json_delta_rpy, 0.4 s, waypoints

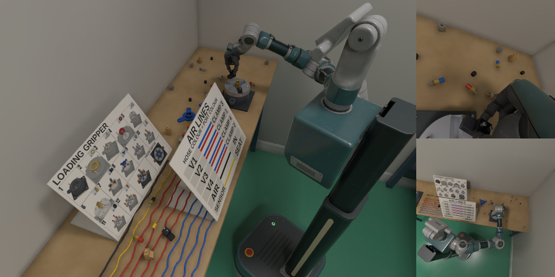R 610 -251 145, -14 2 -99, 98 -11 -14, 7, tips 15 31 124, 15 61 125, 7 45 63, -10 42 56, -22 42 51. Base. Camera -91 647 884, 47 -49 -73, -72 -69 0

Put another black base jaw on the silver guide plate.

{"arm": {"position": {"x": -44.2, "y": -33.6, "z": -19.1}, "rotation": {"roll": 0.6, "pitch": 3.0, "yaw": 0.8}, "grip": 0.00, "thumb": {"thumb_x": 0.8, "thumb_y": 11.3, "thumb_z": -3.6}, "index": {"index_x": 1.6, "index_y": -11.9, "index_z": -3.9}, "middle": {"middle_x": 0.0, "middle_y": 0.0, "middle_z": -0.1}, "ring": {"ring_x": -0.2, "ring_y": 0.3, "ring_z": -0.4}, "little": {"little_x": 0.7, "little_y": -0.9, "little_z": 0.8}}, "base": {"forward": 0.1, "left": 0.0, "turn_left": 0.0}}
